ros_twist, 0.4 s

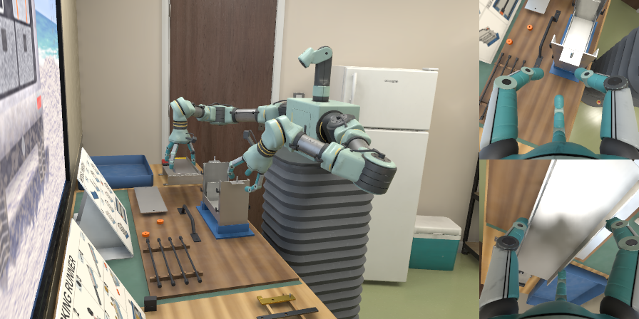R 512 -315 165, 1 0 -100, 100 -1 1, 131, tips 0 -62 154, 66 45 144, -64 45 144. L 404 218 241, 22 -62 -75, -69 -64 33, 56, tips 0 36 146, 31 -18 146, -31 -18 147. Base. Camera 831 1426 611, -31 -92 -23, -95 31 4

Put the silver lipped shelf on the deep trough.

right_twist: {linear: {x: -0.063, y: 0.073, z: 0.204}, angular: {x: -0.02, y: -0.02, z: 0.00}}
right_gripper: {position: 0.116}
right_thumb: {thumb_x: 0.000, thumb_y: 0.000, thumb_z: 0.000}
right_index: {index_x: 0.000, index_y: 0.000, index_z: 0.000}
right_middle: {middle_x: 0.000, middle_y: 0.000, middle_z: 0.000}
left_twist: {linear: {x: -0.001, y: 0.000, z: 0.000}, angular: {x: 0.00, y: 0.00, z: 0.00}}
left_gripper: {position: 0.057}
left_thumb: {thumb_x: 0.000, thumb_y: 0.000, thumb_z: 0.000}
left_index: {index_x: 0.000, index_y: 0.000, index_z: 0.000}
left_middle: {middle_x: 0.000, middle_y: 0.000, middle_z: 0.000}
cmd_vel: {linear: {x: 0.000, y: 0.000}, angular: {z: 0.000}}
